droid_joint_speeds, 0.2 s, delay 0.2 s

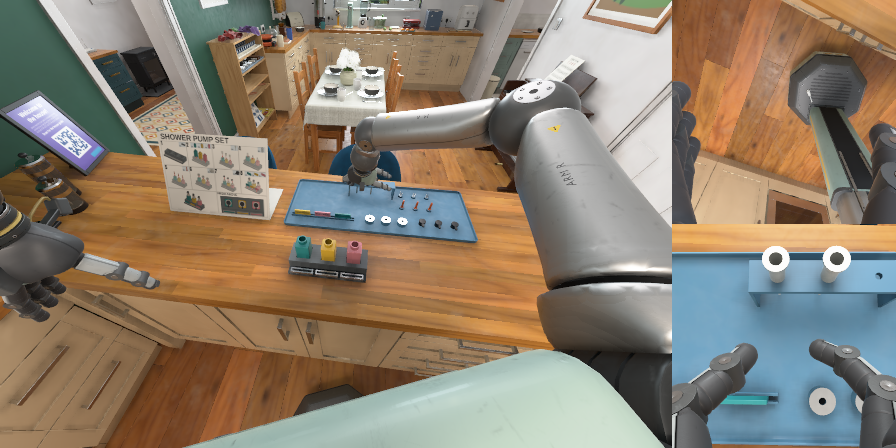R joints 105 26 -125 79 -53 -15 -111, 753 -245 1077, 54 -17 -82, -27 -96 3, 38, tips 0 -29 145, 23 102 129, 0 27 147, -23 103 129. L joints 159 61 -137 132 -84 32 -120, 376 331 1239, 0 0 -100, 0 -100 0, 126, tips 0 76 145, 23 -74 147, 0 -74 147, -23 -74 147. Torso joints 864. Base. Camera 132 -16 1589, 65 -14 -75, -22 -98 0

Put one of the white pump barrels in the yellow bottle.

[-0.11, -0.01, -0.09, -0.58, 0.30, 0.40, -0.53, 0.69, 0.000, 0.000, 0.000, 0.000, 0.000, 0.000, 0.000, 0.000, 0.000, 0.000, 0.000, 0.000, 0.01, 0.01, 0.00, 0.00, -0.01, 0.00, 0.00, 0.00, 0.000, 0.000, 0.000, 0.000, 0.000, 0.000, 0.000, 0.000, 0.000, 0.000, 0.000, 0.000, 0.000, 0.000, 0.000, 0.00]
